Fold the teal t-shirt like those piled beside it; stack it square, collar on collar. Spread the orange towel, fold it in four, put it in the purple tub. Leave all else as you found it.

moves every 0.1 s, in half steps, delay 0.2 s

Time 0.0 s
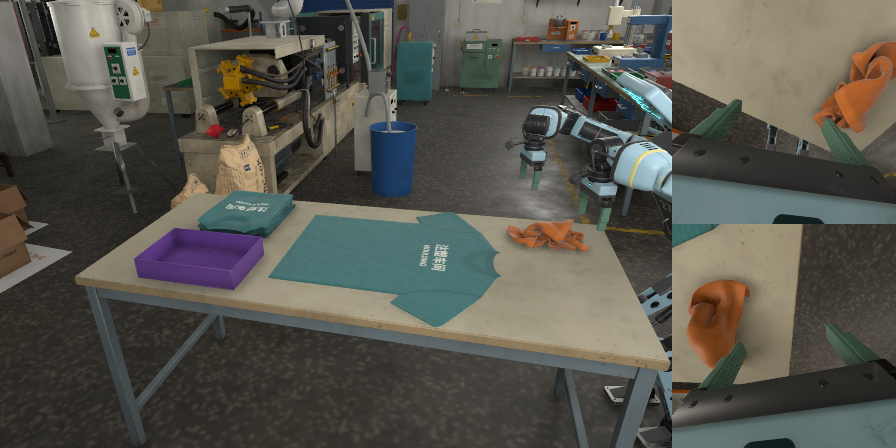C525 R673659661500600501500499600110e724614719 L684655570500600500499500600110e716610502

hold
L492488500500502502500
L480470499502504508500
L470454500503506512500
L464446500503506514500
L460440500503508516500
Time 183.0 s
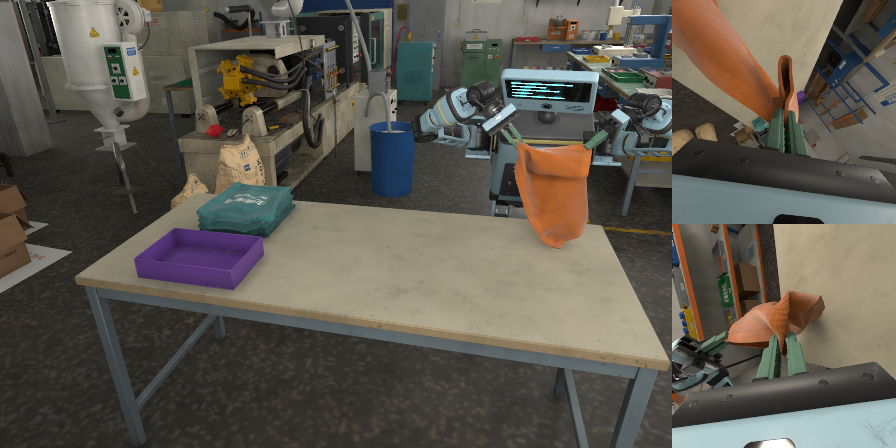C525 R646612622553571454424564511010e583614704 L692611609420557480468433433004e800618640

hold
hold
hold
hold
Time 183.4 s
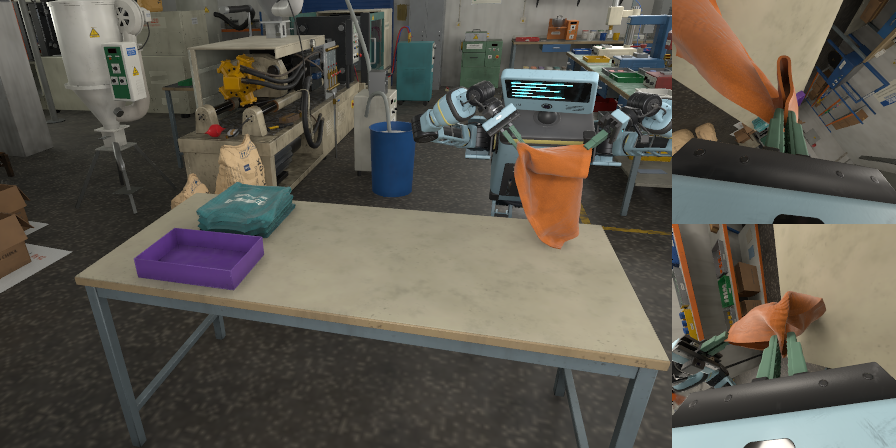C525 R646612622553571454424564511010e583613704 L692611609420557480468433433004e800618640

hold
hold
hold
hold
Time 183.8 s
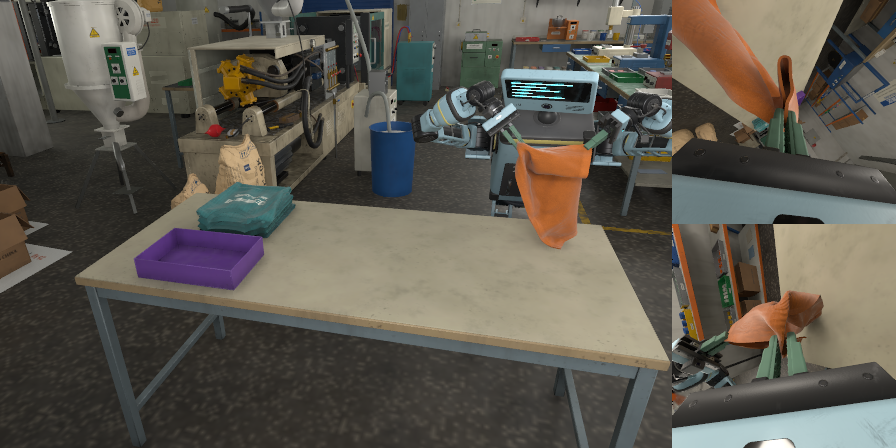C525 R646612622553571454424564511010e583613704 L692611609420557480469433433004e800618640

hold
hold
hold
hold
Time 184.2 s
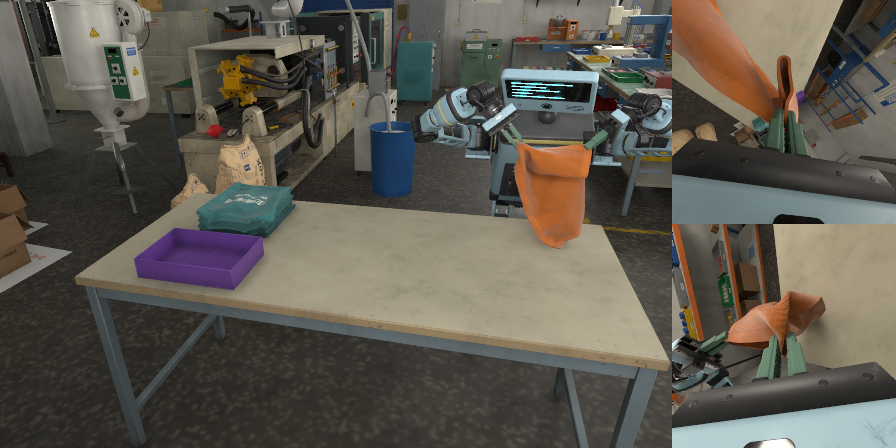C525 R646612622553571454424564511010e583613704 L692611609420557480469433433004e800618640

hold
hold
hold
hold
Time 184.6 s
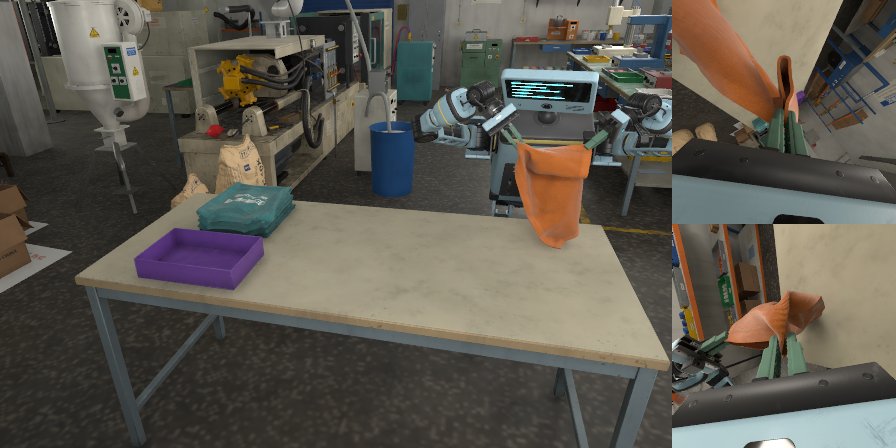C525 R646612622553571454424564511010e583613704 L692611609420557480469433433004e800618640

hold
hold
hold
hold
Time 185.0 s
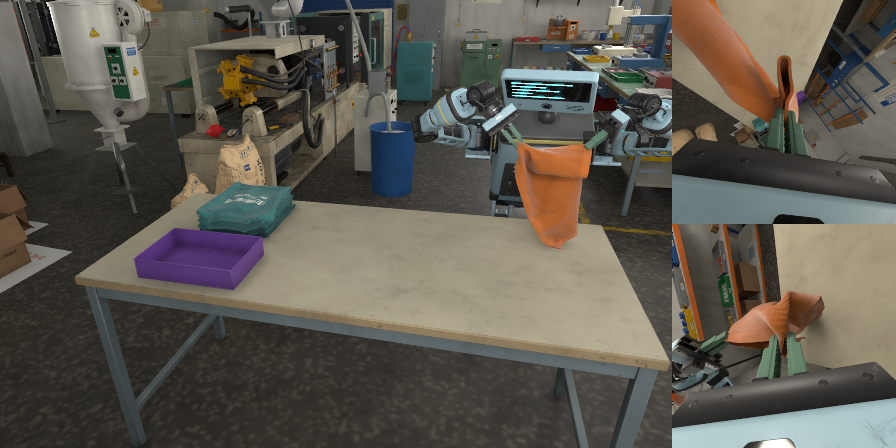C525 R646612622553571454424564511010e583613704 L692611609420557480469433433004e800618640

hold
hold
hold
hold
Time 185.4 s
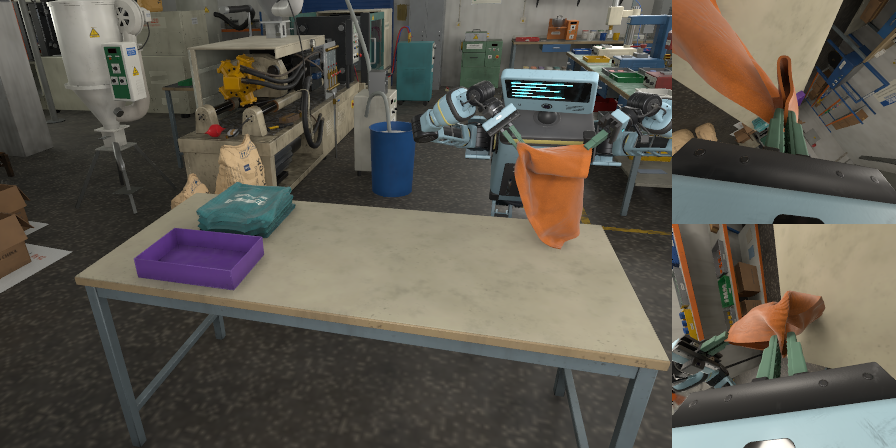C525 R646612622553571454424564511010e583613704 L692611609420557480469433433004e800618640

hold
hold
hold
L494504502500498500529
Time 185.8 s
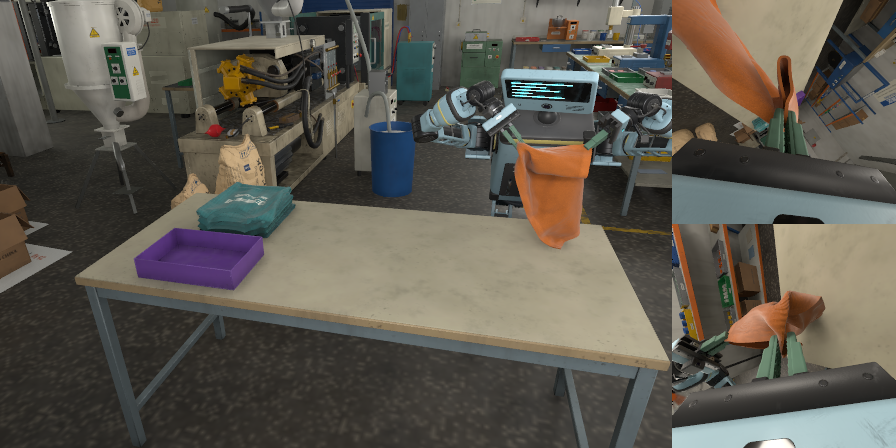C525 R646612622553571454424564511010e583613704 L692611609420557480469433433004e800618640

L488506503500498498540e492490500
L498504504496502498500e500492502
L514500505494504498537
L532500506492504498500
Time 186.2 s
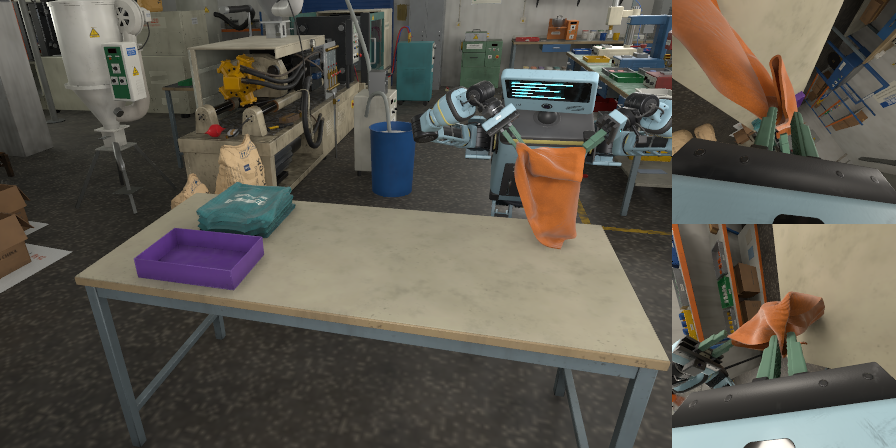C525 R646612622553571454424564511010e583613704 L691612610421558480468432434035e799617640

L540498506492506500512
L538500508490508501500
L534504510490510501500
L529508512490512501500
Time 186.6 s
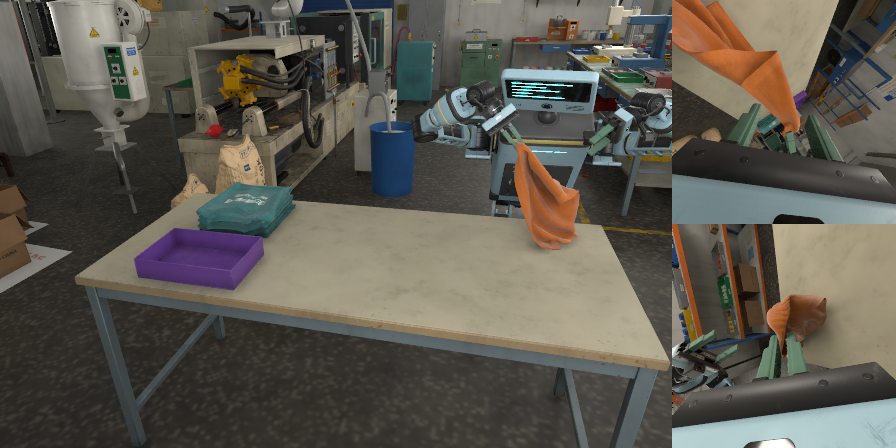C525 R646612622553571454424564511010e583613704 L700612612420556480464428441061e806619642

L527512511490512503500
L528518509490510503500
L526522509492510504504
L521524511492510504500
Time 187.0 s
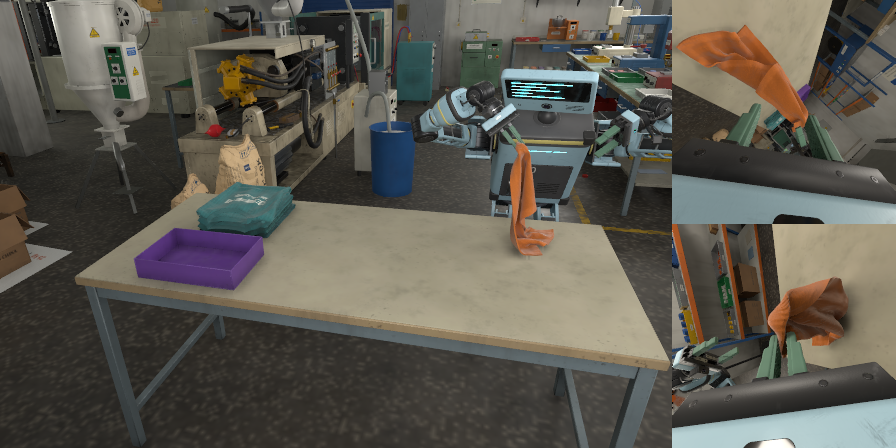C525 R646612622553571454424564511010e583613704 L705614614417553482462423449061e813624645

L519526511492510502500
L517526511492510502500
L514522509494508502500
L510514505
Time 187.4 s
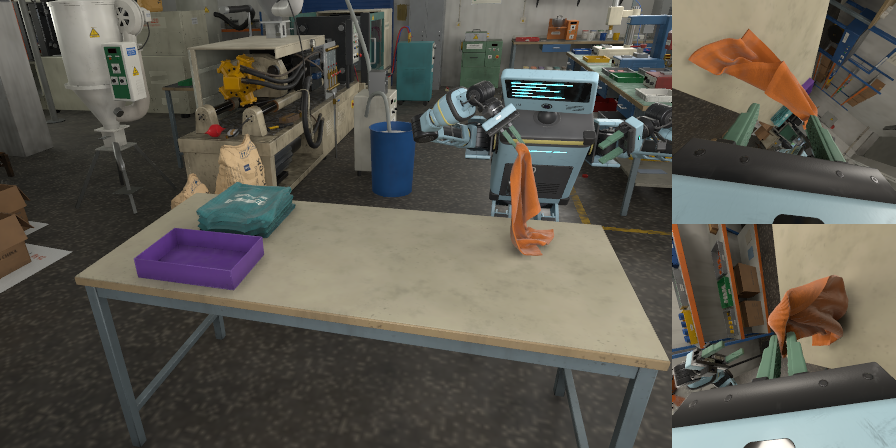C525 R646612622553571454424564511010e583613704 L710620616415551485459419457065e819629648

hold
hold
hold
hold
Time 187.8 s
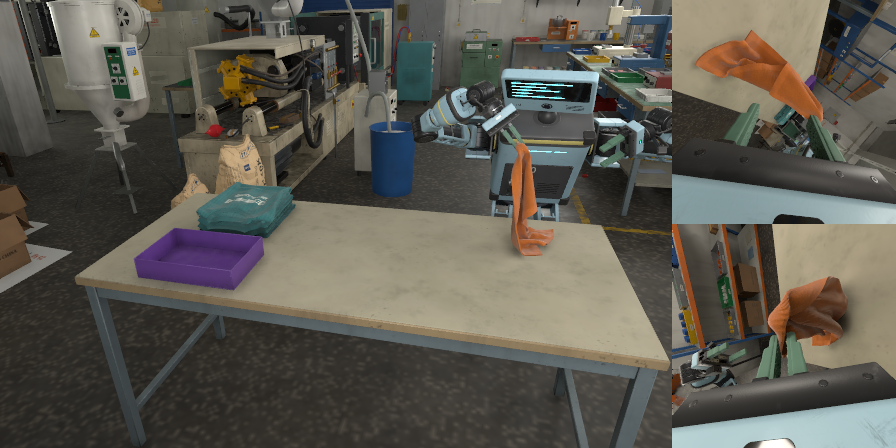C525 R646612622553572454424564511010e583613704 L711621617415550486459419458065e820631649

hold
hold
hold
hold
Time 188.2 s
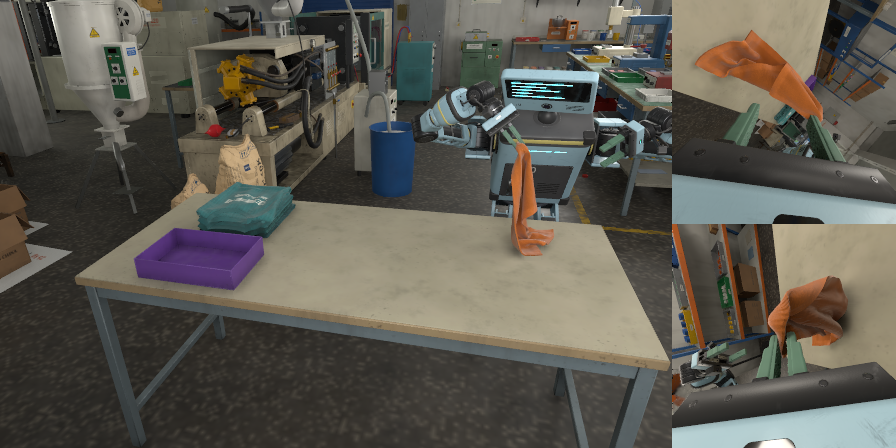C525 R646612622553572454424564511010e583613704 L711621617415550486459419458065e820631649

hold
hold
hold
hold
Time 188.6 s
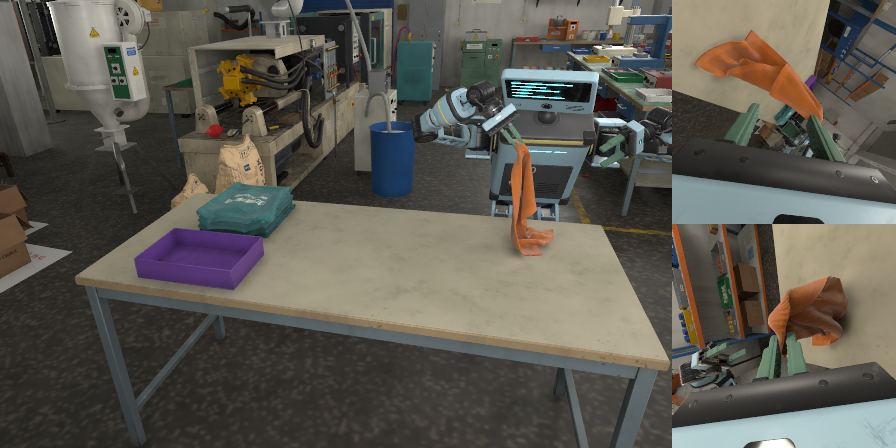C525 R646612622553572454424564511010e583613704 L711621617415550486459419458065e820631649

hold
hold
hold
hold
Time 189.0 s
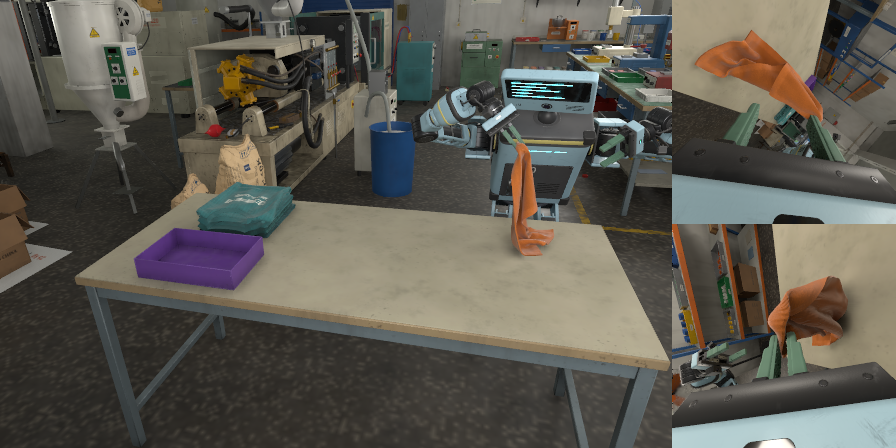C525 R646612622553572454424564511010e583613704 L711621617415550486459419458065e820631649

hold
hold
hold
hold
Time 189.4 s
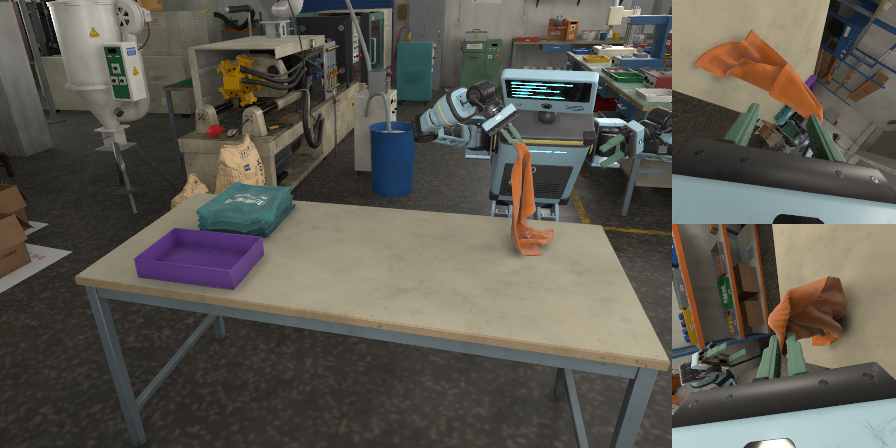C525 R646612622553572454424564511010e583613704 L711621617415550486459419458065e820631649

hold
hold
hold
hold
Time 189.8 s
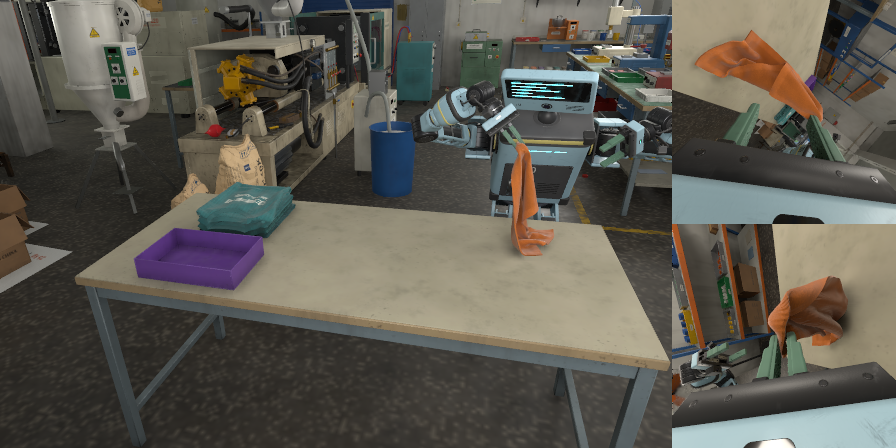C525 R646612622553572454424564511010e583613704 L711621617415550486459419458065e820631649

hold
hold
hold
L498506504492498496500e502490502
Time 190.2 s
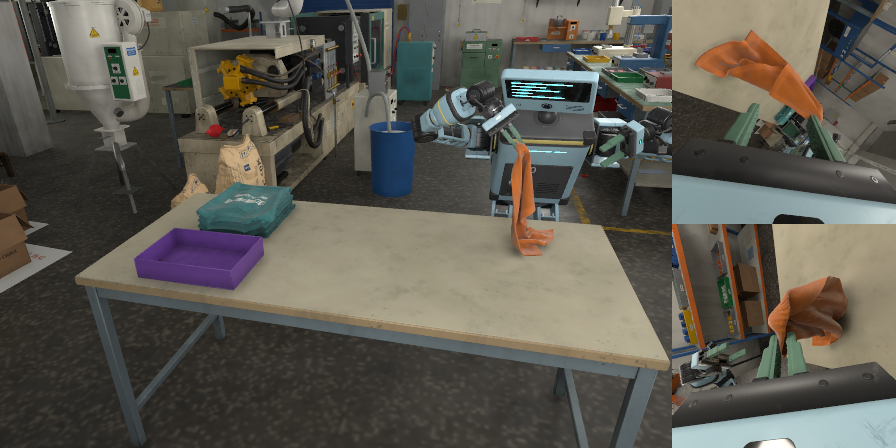C525 R646612622553572454424564511010e583613704 L711621617415550486459419458065e820631649

L496512506485498489497
L496516508481498485500
L496518508479496485500
L496520506479496483500
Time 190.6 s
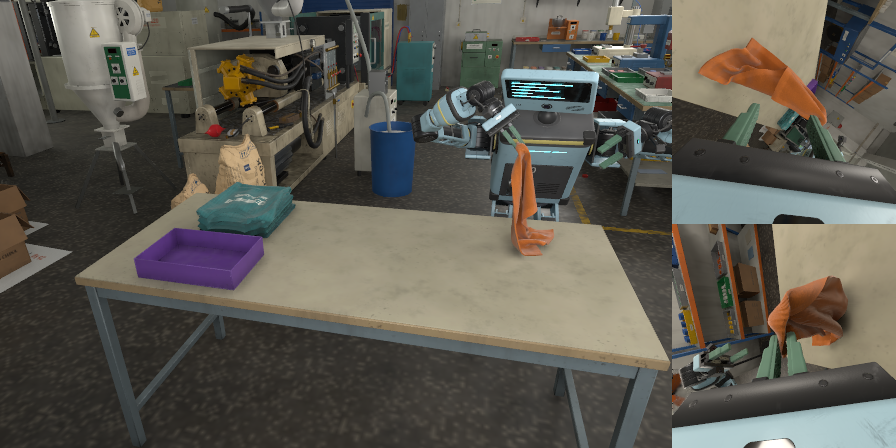C525 R646612622553572454424564511010e583613704 L710623618419554480454418466062e820629649

L496518508477496483500
L496518508477496481500
L496520508475496481496
L496522508475496481500
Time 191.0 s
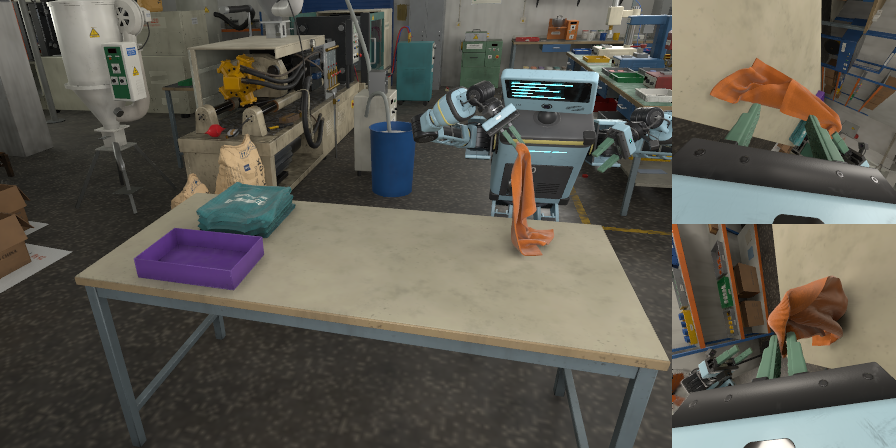C525 R646612622553572454424564511010e583613704 L709628619427560467444420478062e818626648

L495522510473496479500
L495520510473496479500e480476493
L496520508473494479496
L496520508471494478500
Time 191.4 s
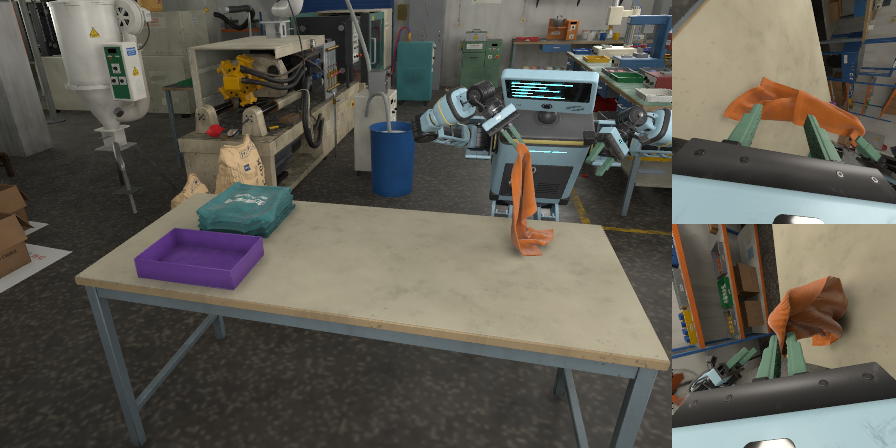C525 R646612622553572454424564511010e583613704 L708632621438563453432427491058e815622647

L495520510471496478500
L495520510471496478500
L495520510471494476497
L495520510471494476500
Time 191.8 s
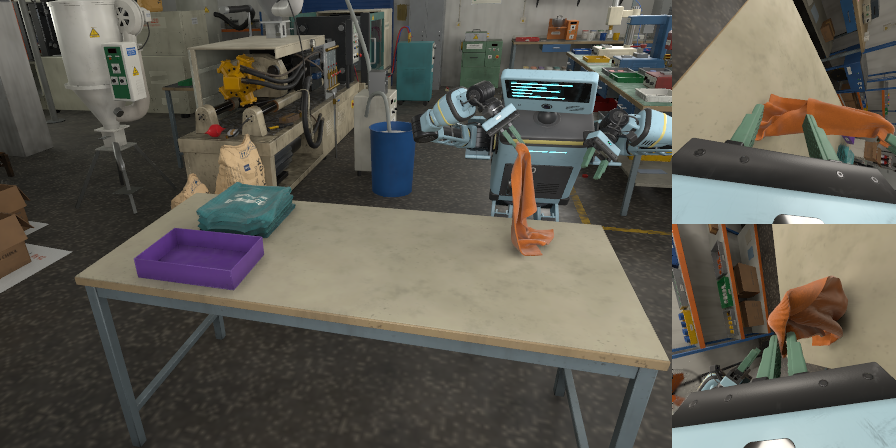C525 R646612622553572454424564511010e583613704 L707636623450560437421438504054e808618644

L495520510471496476500
L495518510473496479500e455478488
L495516510473494479496e449476487
L495516510473494479500e443482487
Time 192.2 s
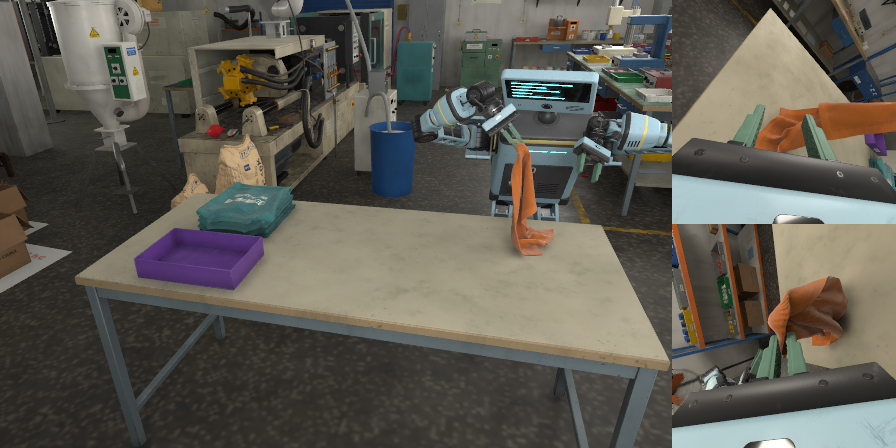C525 R646612622553572454424564511010e583613704 L706640625463553424412455512051e799614641

L495516510473496479500e444484489
L495516510473496481500e442486491
L495514510475496481497e442486493
L495514510475496481500e440486495
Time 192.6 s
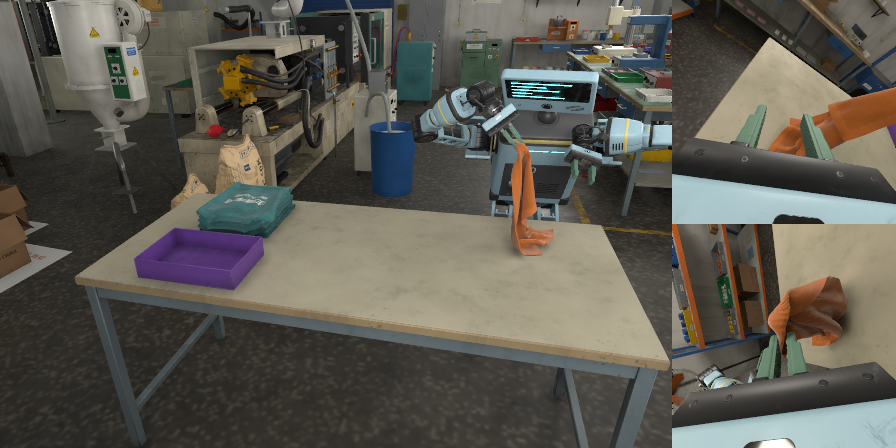C525 R646612622553572454424563511010e583614704 L705644628474539412405474517044e786610638

L495512510477496483500e440486499
L493512510479496483500e440478505
L496512508479496483500e439470511
L496510508481496485500e443474511
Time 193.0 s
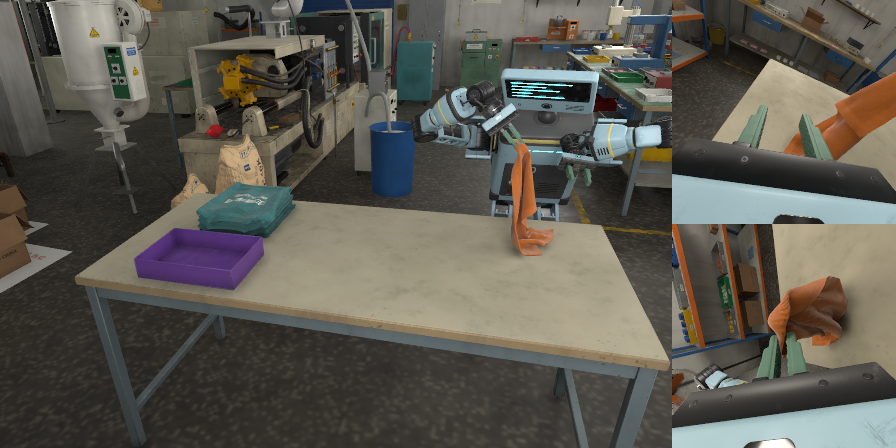C525 R646612622553572454424563511010e583614704 L704647630480528406402489517044e773607638

L498510508483496487497e445466517
L498506504490498491500e465472516
hold
hold
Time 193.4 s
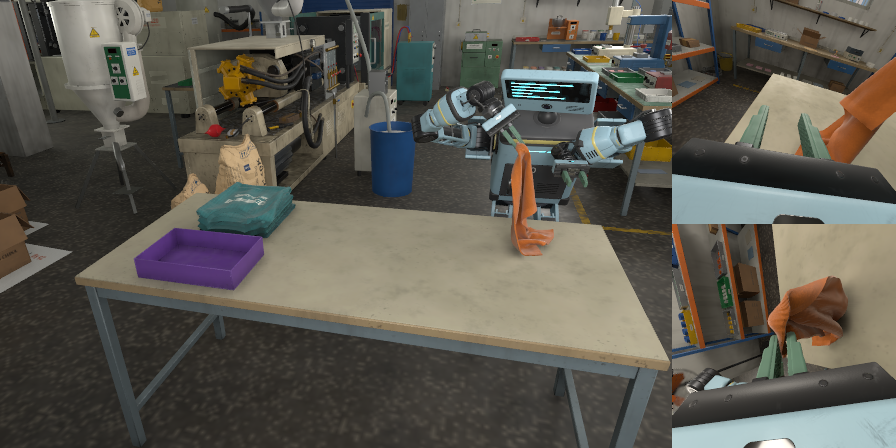C525 R646612622553572454424564511010e583614704 L703648631484517403401500516041e762600641

L502502500
hold
hold
hold
hold
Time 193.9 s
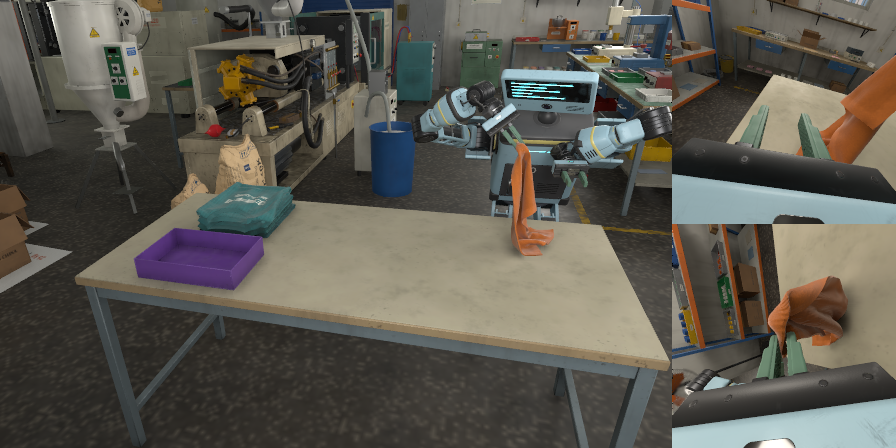C525 R646612622553572454424564511010e583614704 L703648631484518403401500516041e762600641

R502500498 B500499500
R506500498 B500498500
R508500498 B500496500
R508500498 B500495500
R510498497 B500494500
R514498495 B500492500
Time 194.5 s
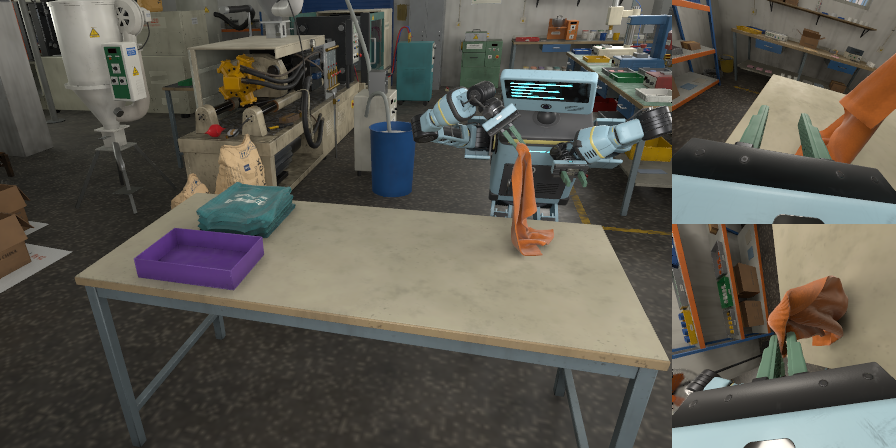C525 R646612622553572454424563511010e582613703 L702648631484518403401500516041e761600642

R518500495 B500491500
R518500495 B500490500
R522500495 B500489500
R524500493e510488493 B500488500
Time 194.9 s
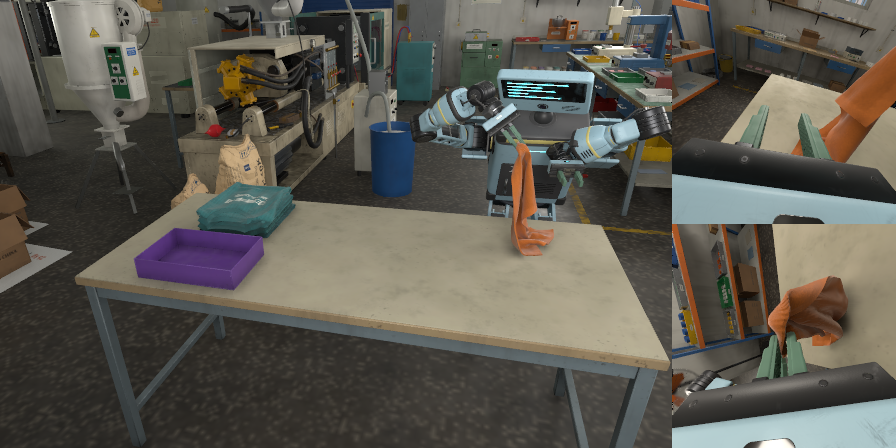C525 R646612622553572454424563511010e580613702 L699648632484518403401500516041e757600643

R524500493 B500487499
R526498491 B500486499
R526500491 B500486500
R528500491 B500485500
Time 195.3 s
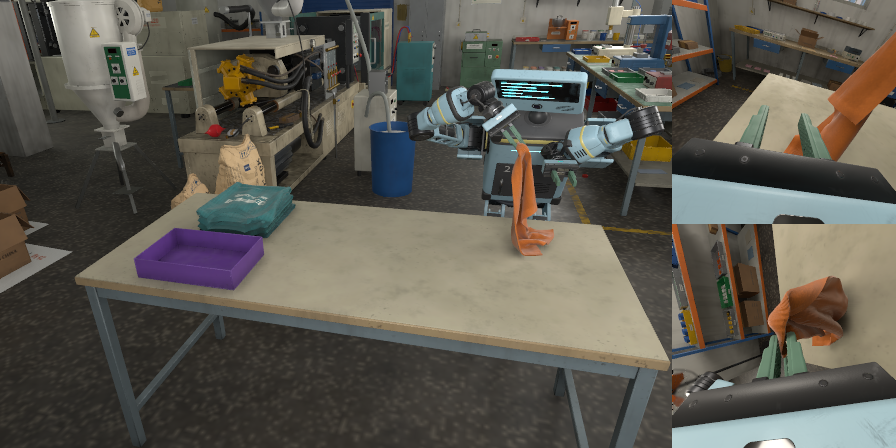C525 R646612622552572454424563511010e577611702 L693648634484518403401500516041e752600644

R530500492 B500485500
R530498492 B500484500
R532500492 B500483500
R532500492 B500483500
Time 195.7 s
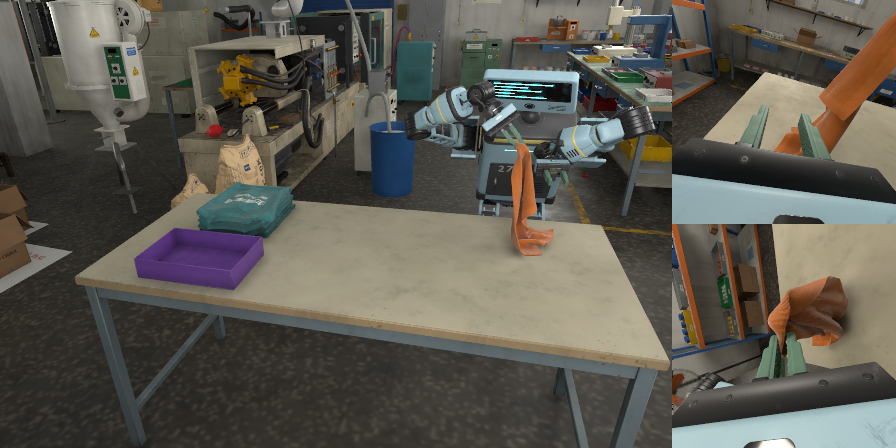C525 R646612622552572454424563512010e574610700 L687648635484518403401500516041e745600646

R533500490 B500483500
R533498490 B500484499
R532498492 B500484499
R532500492 B500484500
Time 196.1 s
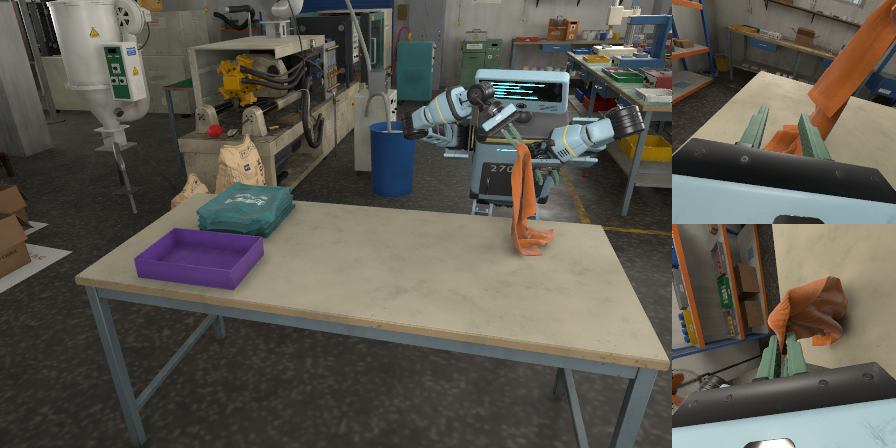C525 R646612622552572454424563511010e572608699 L680648637484518403401500516041e738600648

R530500492e519490489 B500484500
R528500491e519490489 B500484500
R530498492e519492489 B500485500
R528500491 B500486500
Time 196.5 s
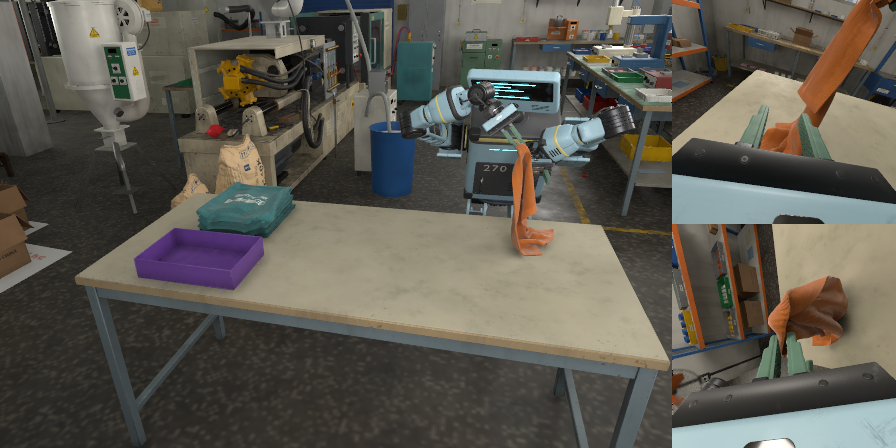C525 R646612622552572454424563512010e569607698 L673648639484518403401500516041e731600650

R526500491 B500486500
R526500493500498500500 B500487500
R522500495 B500488499
R522500495 B500489499
